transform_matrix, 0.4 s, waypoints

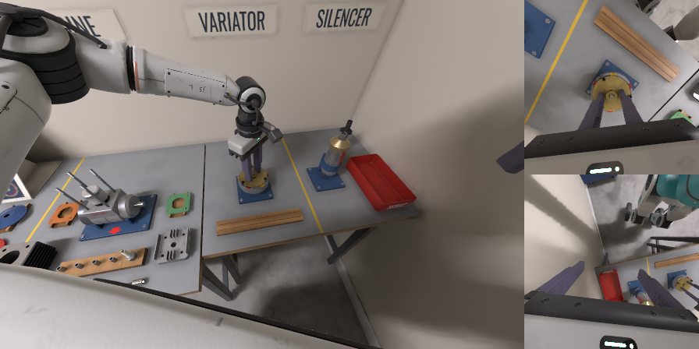R 372 -347 1173, 0 0 -100, 0 100 0, 128. L 511 119 902, 0 0 -100, -91 41 0, 37. Base. Head 11 49. Camera 146 15 1336, 64 13 -76, 20 -98 0
right matrix: -1.000 0.000 0.000 0.372 0.000 1.000 0.000 -0.347 0.000 0.000 -1.000 1.173; gripper: 0.128
left matrix: -0.415 -0.910 0.004 0.511 -0.910 0.415 0.001 0.119 -0.003 -0.004 -1.000 0.902; gripper: 0.037
base: 0.000 0.000 0.000
head: 0.199 0.861

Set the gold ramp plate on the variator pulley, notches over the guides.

left matrix: -0.415 -0.910 0.006 0.511 -0.910 0.415 0.003 0.119 -0.006 -0.004 -1.000 0.911; gripper: 0.036
head: 0.197 0.860
